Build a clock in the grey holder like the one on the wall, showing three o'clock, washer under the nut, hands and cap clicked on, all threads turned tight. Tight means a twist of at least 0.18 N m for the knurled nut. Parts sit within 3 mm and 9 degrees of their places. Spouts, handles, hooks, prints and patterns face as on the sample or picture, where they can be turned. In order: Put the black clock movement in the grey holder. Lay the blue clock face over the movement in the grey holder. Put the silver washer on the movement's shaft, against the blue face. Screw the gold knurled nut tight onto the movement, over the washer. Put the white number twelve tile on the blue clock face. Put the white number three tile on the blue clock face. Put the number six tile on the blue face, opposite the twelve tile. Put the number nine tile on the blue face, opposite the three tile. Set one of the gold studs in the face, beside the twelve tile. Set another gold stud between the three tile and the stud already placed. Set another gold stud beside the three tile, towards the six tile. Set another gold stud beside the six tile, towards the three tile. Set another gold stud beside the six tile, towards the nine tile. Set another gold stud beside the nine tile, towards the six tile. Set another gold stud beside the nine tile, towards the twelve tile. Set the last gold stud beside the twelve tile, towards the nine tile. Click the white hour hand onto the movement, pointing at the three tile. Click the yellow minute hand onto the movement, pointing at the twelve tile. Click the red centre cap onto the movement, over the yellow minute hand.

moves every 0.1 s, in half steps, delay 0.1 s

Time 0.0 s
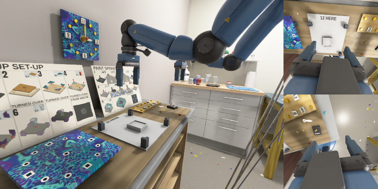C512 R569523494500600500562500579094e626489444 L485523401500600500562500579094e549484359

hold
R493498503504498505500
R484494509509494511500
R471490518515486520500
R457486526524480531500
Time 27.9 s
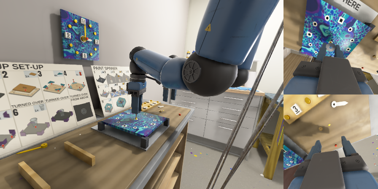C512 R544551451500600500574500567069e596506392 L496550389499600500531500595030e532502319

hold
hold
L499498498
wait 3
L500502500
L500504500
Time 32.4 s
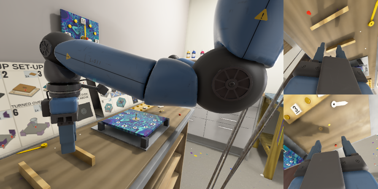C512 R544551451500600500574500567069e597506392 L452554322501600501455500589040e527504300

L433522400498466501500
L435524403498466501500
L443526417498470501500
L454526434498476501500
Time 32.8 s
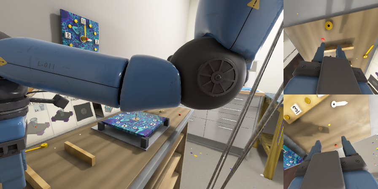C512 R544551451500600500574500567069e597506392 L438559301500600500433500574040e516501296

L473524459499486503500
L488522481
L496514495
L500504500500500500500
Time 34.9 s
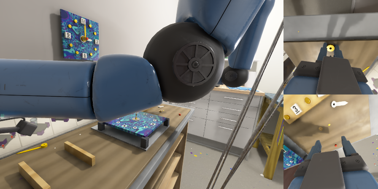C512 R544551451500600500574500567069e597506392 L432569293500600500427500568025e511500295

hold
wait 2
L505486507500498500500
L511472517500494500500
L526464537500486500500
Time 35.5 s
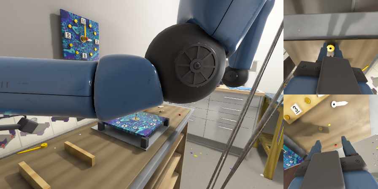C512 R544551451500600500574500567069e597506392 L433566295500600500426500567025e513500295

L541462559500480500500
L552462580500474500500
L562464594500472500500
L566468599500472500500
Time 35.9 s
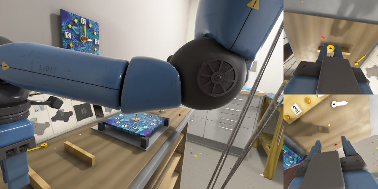C512 R544551451500600500574500567069e597506392 L444558312499600500415500552024e524503299

L564472599502472499500
L564476599501472497500
L567478600501472497500
L567480600502470499500
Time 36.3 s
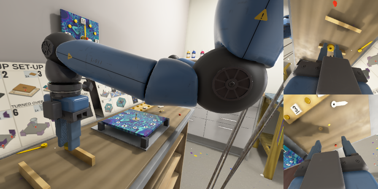C512 R544551451500600500574500567069e597506392 L459552333500600499405500533024e531505302

L567482600502470499500
L565482603502472499500
L565484603502472499500
L565484603502472499500
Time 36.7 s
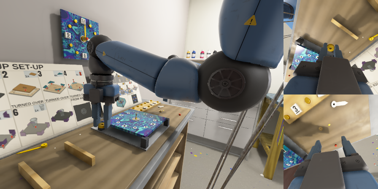C512 R544551451500600500574500567069e597506392 L474548355500600500401500511024e534505305

L565486603502472499500
L565490603502470499500
L565494601499472498500
L558498589499474498500
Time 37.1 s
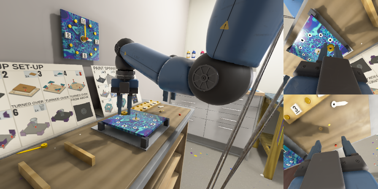C512 R544551451500600500574500567069e597506392 L488546378500600499401500489024e533503313

L546504572502478499500
L528512547502486499500
L514514524
L506512509
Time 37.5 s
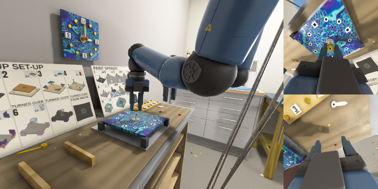C512 R544551451500600500574500567069e597506392 L495548389500600499402500478024e532502319

L501508502
L500504500
hold
hold
hold
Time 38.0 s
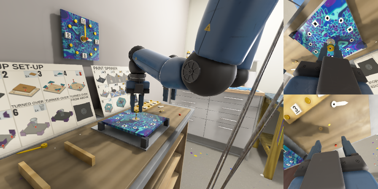C512 R544551451500600500574500567069e597506392 L496549389500600500402500478024e532502319

hold
L501500497
L501502497
L502508499
L500514500
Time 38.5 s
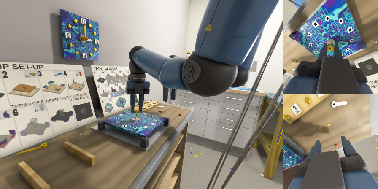C512 R544551451500600500574500567069e597506392 L496550389500600500402500479024e532502319

L500518500
L500518500
L500518500
L500518500
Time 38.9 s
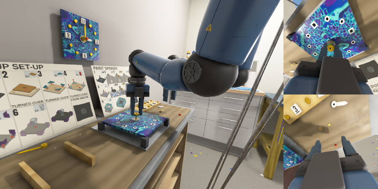C512 R544551451500600500574500567069e597506392 L496554389500600500402500479024e533502318

L502514499
L500508500
L500504500
L500502500501500502500
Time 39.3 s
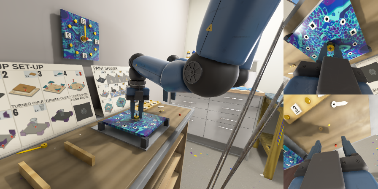C512 R544551451500600500574500567069e597506392 L496556389501600500402500479024e533502318

hold
hold
L500502500500546500500
L498502501500592500500
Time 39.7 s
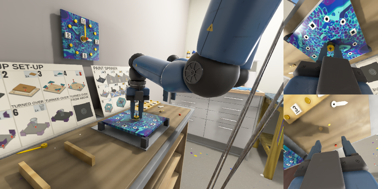C512 R544551451500600500574500567069e597506392 L496556389500600500401500483024e533502318

L498502501500608500500
L498502501501608502500
L498502501501610502500
L498502501500610500500
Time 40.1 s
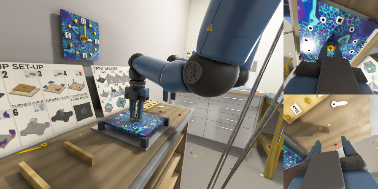C512 R544551451500600500574500567069e597506392 L496556389500600500419500559024e533502318

L498502501501610502500
L498502501501610502500
L500502500500610500500
L501502502500610500500
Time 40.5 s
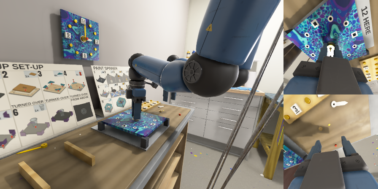C512 R544551451500600500574500567069e597506392 L495556389500600500489500599024e532502319

L501502502501610502500
L501502502502610499500
L501502502500610500500
L501502502500610500500
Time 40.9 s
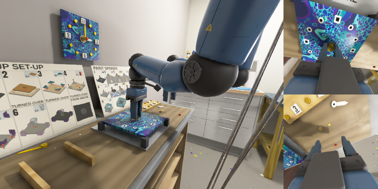C512 R544551451500600500574500567069e597506392 L495556389500600500566500575024e532502319

L500502500500610500500
L500502500500610500500
L502502499500610500500
L502502499500608500500
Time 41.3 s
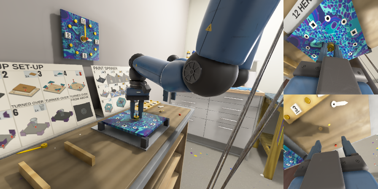C512 R544551451500600500574500567069e597506392 L496556389500600500600500502024e533502319

L502502499500610500500
L502502499500610500500
L502500499500610500500
L502500499500610500500
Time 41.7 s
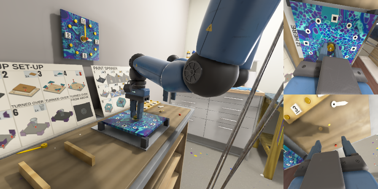C512 R544551451500600500574500567069e597506392 L496556389500600500569500428024e533502318

L502500499500608500500
L501500497500608500500
L499500498500610500500
L499500498500608500500
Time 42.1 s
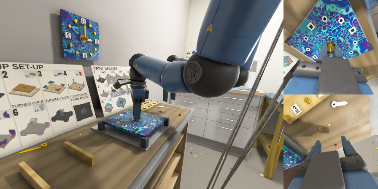C512 R544551451500600500574500567069e597506392 L496556389500600500494500400024e533502318

L499500498500608500500
L499500498500600500500
L500500500500562500500
L500500500500522500500
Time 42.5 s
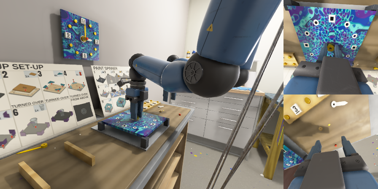C512 R544551451500600500574500567069e597506392 L496556389500600500427500432024e533502318

hold
hold
L500500500500500500510
L500500500500500500509
hold
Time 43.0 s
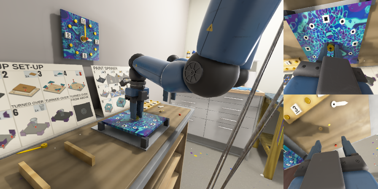C512 R544551451500600500574500567069e597506392 L496556389500600500424500435024e533502318

hold
hold
hold
L500500500500492500500
L500500500500454500500
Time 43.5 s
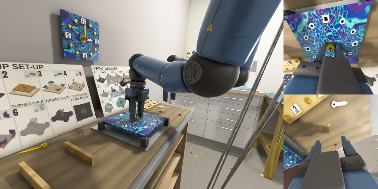C512 R544551451500600500574500567069e597506392 L496557389500600500425500434033e533502318

L500500500500412500500
L500498500500392500500
L500498500500390500500
L500500500500390500500
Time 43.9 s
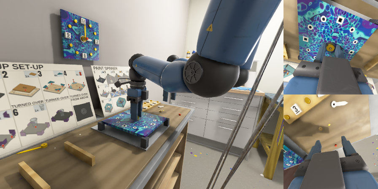C512 R544551451500600500574500567069e597506392 L496556389500600500481500402033e533502318

L500500500500388500500
L502500499500388500500
L502500499500390500500
L500500500500390500500
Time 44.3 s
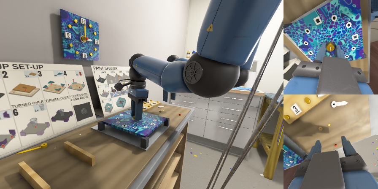C512 R544551451500600500574500567069e597506392 L496557389500600500561501420033e533502318

L498498501500388500500
L500498500499388498500
L500500500499390498500
L500500500500390500500
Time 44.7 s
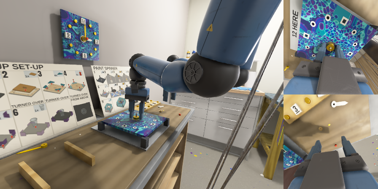C512 R544551451500600500574500567069e597506392 L496556389500600500600500493033e533502318

L500500500500390500500
L500500500500390500500
L500498500500388500500
L500498500500388500500
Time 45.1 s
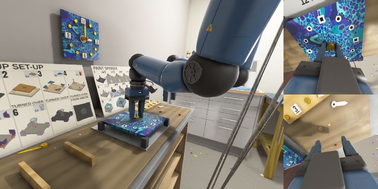C512 R544551451500600500574500567069e597506392 L496557389500600500572500570033e533502318

L500500500500390500500
L500500500500390500500
L500500500500390500500
L500500500500388500500
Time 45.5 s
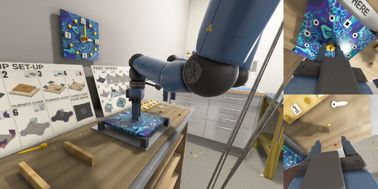C512 R544551451500600500574500567069e597506392 L496556389500600500495500600033e533502318

L500498500500388500500
L500498500500390500500
L500500500500390500500
L501500497500390500500
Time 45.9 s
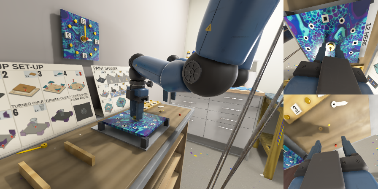C512 R544551451500600500574500567069e597506392 L496556389500600500422500563033e533502319

L500500500501398502467
L500500500501436502500
L500500500500478500500
hold
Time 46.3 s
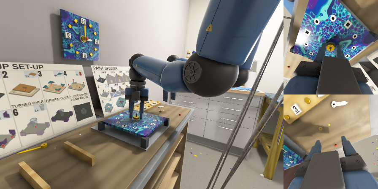C512 R544551451500600500574500567069e597506392 L496556389500600500400500508033e533502318

L500498500
L500498500500500500500
hold
hold
L500498500500544500500
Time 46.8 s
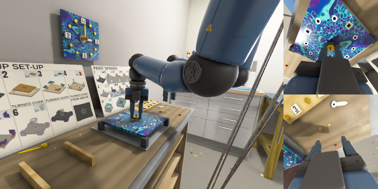C512 R544551451500600500574500567069e597506392 L496557389500600500400500507024e533502318

L500498500500588500500
L500498500500602500500
L500498500500602500500
L500498500500602500500
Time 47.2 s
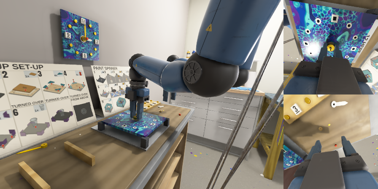C512 R544551451500600500574500567069e597506392 L496557389500600500430500571024e533502318

L500500500500604500500
L500500500500604500500
L500500500500602500500
L500500500500602500500
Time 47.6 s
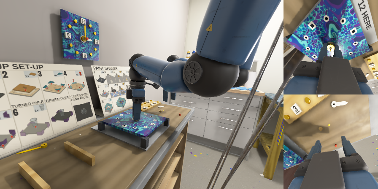C512 R544551451500600500574500567069e597506392 L496557389500600500501500600024e533502318

L500500500500602500500
L500500500500604500500
L500500500500604500500
L500500500500602500500
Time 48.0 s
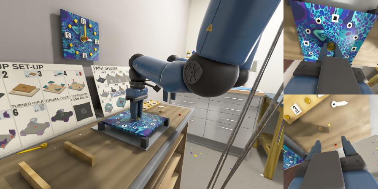C512 R544551451500600500574500567069e597506392 L496557389500600500571500570024e533502318

L500500500500602500500
L500500500500604500500
L500500500500604500500
L500500500500602500500
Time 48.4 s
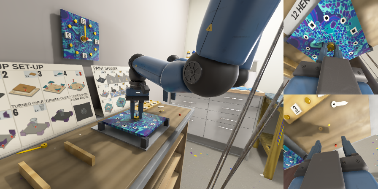C512 R544551451500600500574500567069e597506392 L496557389500600500600500499024e533502318

L500500500500602500500
L500500500501604502500
L500500500501604502500
L500500500500604500500
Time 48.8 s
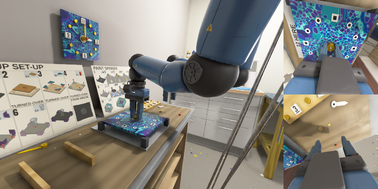C512 R544551451500600500574500567069e597506392 L496557389500600500570500429024e533502318

L500500500500602500500
L500500500500602500500
L500500500500604500500
L500500500500604500500
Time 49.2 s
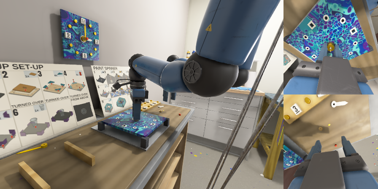C512 R544551451500600500574500567069e597506392 L496557389500600500499500400024e533502318

L500500500500602500500
L500500500500602500500
L500500500500596500500
L500500500500560500500
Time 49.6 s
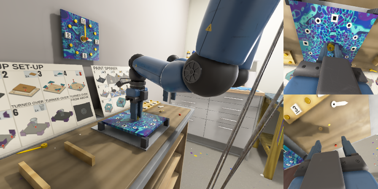C512 R544551451500600500574500567069e597506392 L496557389500600500430500428024e533502318

hold
hold
L500500500500500500500
L500500500500500500510
L500500500500500500509
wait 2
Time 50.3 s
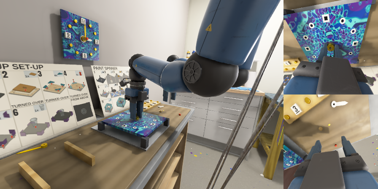C512 R544551451500600500574500567069e597506392 L496557389500600500424500435024e533502318

hold
hold
L500498500500492500500
L500498500500454500500
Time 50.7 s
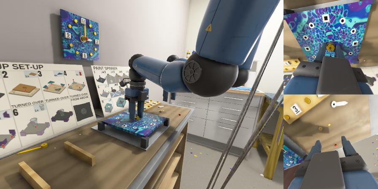C512 R544551451500600500574500567069e597506392 L496557389500600500425500434033e533502319

L500500500500412500500
L502500499500392500500
L502500499500390500500
L500500500500390500500
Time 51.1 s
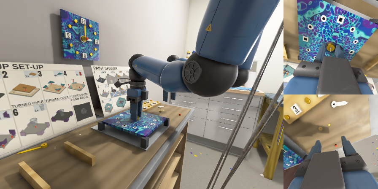C512 R544551451500600500574500567069e597506392 L496557389500600500481500402033e533502318

L500500500500390500500
L500498500500390500500
L500498500500388500500
L500500500500388500500
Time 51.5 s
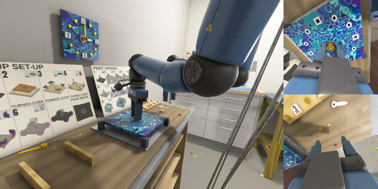C512 R544551451500600500574500567069e597506392 L496557389500600500560500420033e533502318

L500500500500388500500
L500500500500390500500
L500500500500390500500
L502500499500390500500
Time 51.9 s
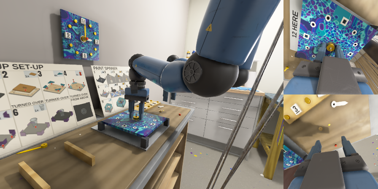C512 R544551451500600500574500567069e597506392 L496557389500600500600500492033e533502318

L502498499500388500500
L500498500500388500500
L500500500500390500500
L500500500500390500500
